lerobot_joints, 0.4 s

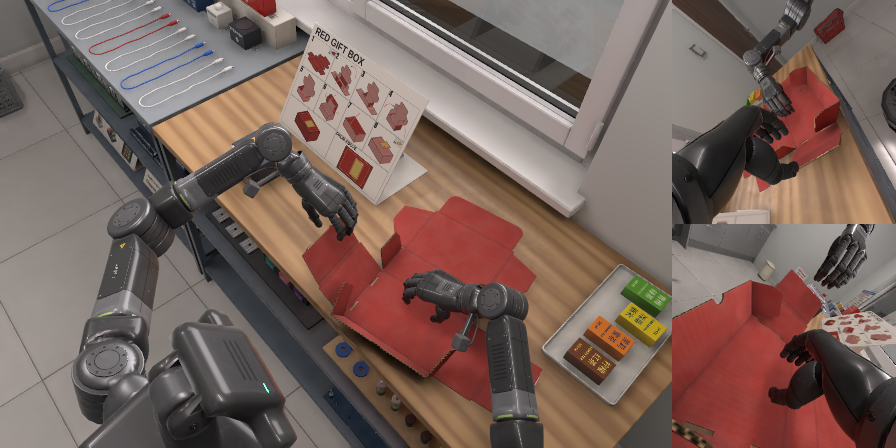R joints 67 23 -54 70 97 -68 -60, 570 -25 49, 7 24 -97, 0 97 24, 51, tips 15 14 124, 21 80 125, 4 80 125, -12 81 122, -27 83 109. L joints 82 46 -58 78 111 -82 -61, 549 204 173, 11 -12 -99, -1 99 -13, 45, tips 15 -17 124, 21 -77 125, 4 -77 125, -13 -77 121, -28 -79 109. Torso joints 232. Base. Camera -34 -258 1115, 50 38 -78, 60 -80 -1
{"right_j1.pos": 66.8, "right_j2.pos": 22.6, "right_j3.pos": -54.2, "right_j4.pos": 69.7, "right_j5.pos": 96.8, "right_j6.pos": -68.0, "right_j7.pos": -59.9, "right_grip.pos": 53, "right_thumb_x.pos": 14.9, "right_thumb_y.pos": 14.1, "right_thumb_z.pos": 124.2, "right_index_x.pos": 20.7, "right_index_y.pos": 79.8, "right_index_z.pos": 125.2, "right_middle_x.pos": 4.2, "right_middle_y.pos": 80.1, "right_middle_z.pos": 125.2, "right_ring_x.pos": -12.4, "right_ring_y.pos": 80.7, "right_ring_z.pos": 121.7, "right_little_x.pos": -27.5, "right_little_y.pos": 82.8, "right_little_z.pos": 109.5, "left_j1.pos": 81.8, "left_j2.pos": 45.8, "left_j3.pos": -57.9, "left_j4.pos": 78.3, "left_j5.pos": 110.9, "left_j6.pos": -81.6, "left_j7.pos": -60.6, "left_grip.pos": 47, "left_thumb_x.pos": 14.6, "left_thumb_y.pos": -16.7, "left_thumb_z.pos": 124.2, "left_index_x.pos": 20.9, "left_index_y.pos": -76.8, "left_index_z.pos": 125.2, "left_middle_x.pos": 3.6, "left_middle_y.pos": -77.1, "left_middle_z.pos": 125.1, "left_ring_x.pos": -12.6, "left_ring_y.pos": -77.4, "left_ring_z.pos": 121.5, "left_little_x.pos": -27.5, "left_little_y.pos": -79.5, "left_little_z.pos": 109.2, "t1.pos": 232.0, "forward.pos": 0.0, "left.pos": 0.0, "turn_left.pos": 0.0}

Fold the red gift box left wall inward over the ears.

{"right_j1.pos": 65.0, "right_j2.pos": 21.8, "right_j3.pos": -51.4, "right_j4.pos": 69.4, "right_j5.pos": 99.7, "right_j6.pos": -66.3, "right_j7.pos": -62.3, "right_grip.pos": 49, "right_thumb_x.pos": 15.0, "right_thumb_y.pos": 16.3, "right_thumb_z.pos": 124.2, "right_index_x.pos": 20.7, "right_index_y.pos": 77.6, "right_index_z.pos": 125.3, "right_middle_x.pos": 4.2, "right_middle_y.pos": 79.6, "right_middle_z.pos": 125.1, "right_ring_x.pos": -12.5, "right_ring_y.pos": 76.8, "right_ring_z.pos": 121.7, "right_little_x.pos": -27.5, "right_little_y.pos": 79.3, "right_little_z.pos": 109.0, "left_j1.pos": 82.1, "left_j2.pos": 44.5, "left_j3.pos": -57.8, "left_j4.pos": 76.5, "left_j5.pos": 108.7, "left_j6.pos": -80.3, "left_j7.pos": -63.0, "left_grip.pos": 63, "left_thumb_x.pos": 15.1, "left_thumb_y.pos": -7.2, "left_thumb_z.pos": 124.2, "left_index_x.pos": 20.9, "left_index_y.pos": -86.5, "left_index_z.pos": 125.2, "left_middle_x.pos": 3.6, "left_middle_y.pos": -86.6, "left_middle_z.pos": 125.1, "left_ring_x.pos": -12.7, "left_ring_y.pos": -87.2, "left_ring_z.pos": 121.6, "left_little_x.pos": -27.3, "left_little_y.pos": -88.7, "left_little_z.pos": 109.2, "t1.pos": 232.0, "forward.pos": 0.0, "left.pos": 0.0, "turn_left.pos": 0.0}
